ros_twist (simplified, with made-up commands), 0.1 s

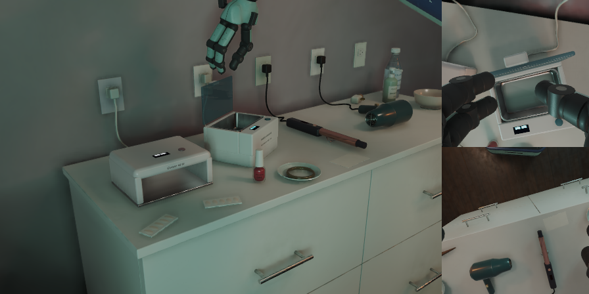R 531 27 419, 0 0 -100, 0 100 0, 152, tips 0 -92 177, 15 90 178, -15 90 178. L 796 507 258, 20 26 -95, 57 -82 -10, 43, tips 0 33 176, 15 -32 178, -15 -32 178. Camera -333 818 457, 91 -23 -35, -26 -97 -3

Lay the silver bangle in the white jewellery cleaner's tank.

right_twist: {linear: {x: 0.000, y: 0.001, z: 0.000}, angular: {x: 0.00, y: 0.00, z: 0.00}}
right_gripper: {position: 0.152}
right_thumb: {thumb_x: 0.000, thumb_y: 0.000, thumb_z: 0.000}
right_index: {index_x: 0.000, index_y: 0.000, index_z: 0.000}
right_middle: {middle_x: 0.000, middle_y: 0.000, middle_z: 0.000}
left_twist: {linear: {x: -0.054, y: -0.030, z: 0.007}, angular: {x: -0.03, y: 0.17, z: 0.06}}
left_gripper: {position: 0.043}
left_thumb: {thumb_x: 0.000, thumb_y: 0.000, thumb_z: 0.000}
left_index: {index_x: 0.000, index_y: 0.000, index_z: 0.000}
left_middle: {middle_x: 0.000, middle_y: 0.000, middle_z: 0.000}
